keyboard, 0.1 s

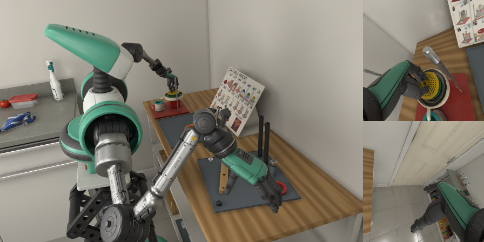R 126 490 558, -1 100 0, 92 0 -40, 96, tips 15 -12 123, 21 106 124, 4 106 125, -13 107 122, -28 104 102. L -111 679 1834, 2 100 0, -71 1 -71, 13, tips 14 -33 124, 22 -62 125, 4 -61 125, -12 -56 122, -28 -58 109. Base. Camera 816, -4 44 90, 100 8 0

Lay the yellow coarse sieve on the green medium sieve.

L> f1 x13
